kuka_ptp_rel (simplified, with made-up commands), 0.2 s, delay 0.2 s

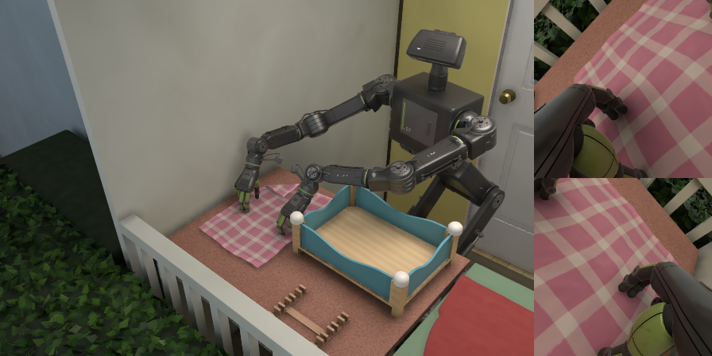R joints 54 33 -35 56 63 -63 -26, 649 -308 17, 1 1 -100, 88 47 1, 74, tips 15 2 124, 24 91 125, 7 91 125, -10 41 66, -21 39 59. L joints 75 -8 -91 52 41 -68 73, 609 -97 17, 1 1 -100, -100 -4 -1, 74, tips 15 -2 125, 24 -91 125, 6 -92 126, -10 -40 66, -21 -39 59. Torso joints 358. Base. Camera 1439 1123 1281, -42 -70 -58, -83 56 -6

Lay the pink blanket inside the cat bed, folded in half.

R: PTP_REL {A1 -0.01, A2 0.12, A3 -0.01, A4 0.51, A5 -0.10, A6 -0.22, A7 0.41}
R: GRIP(55.0)
R: SET_thumb({thumb_x 0.0, thumb_y 2.4, thumb_z 0.0})
R: SET_index({index_x 0.7, index_y -2.4, index_z -0.1})
R: SET_middle({middle_x 0.0, middle_y -2.9, middle_z -0.1})
L: PTP_REL {A1 0.18, A2 0.18, A3 0.12, A4 0.39, A5 0.06, A6 -0.28, A7 0.01}
L: GRIP(52.9)
L: SET_thumb({thumb_x 0.2, thumb_y -15.4, thumb_z -0.6})
L: SET_index({index_x -0.4, index_y 8.2, index_z -0.1})
L: SET_middle({middle_x -0.6, middle_y 8.2, middle_z -1.6})
L: SET_ring({ring_x 0.0, ring_y 0.1, ring_z -2.2})
L: SET_little({little_x -0.1, little_y 0.0, little_z -1.4})
